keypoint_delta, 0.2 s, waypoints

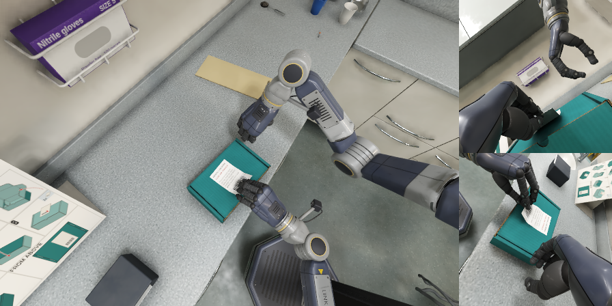R 124 563 318, 13 97 21, -72 24 -65, 25, tips 15 27 124, 21 67 126, 4 67 125, -12 68 122, -27 70 109. L 84 589 159, -62 55 56, 40 84 -37, 0, tips 16 -42 123, 21 -51 126, 2 -50 124, -12 -45 121, -28 -49 109. Base. Camera 694, 6 91 40, 100 -6 0

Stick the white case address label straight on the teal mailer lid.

R499500500497501497504499503l500500500 L497502500502506497498499501t504465480i497530483m504512493r502506496l500500500 B500500500
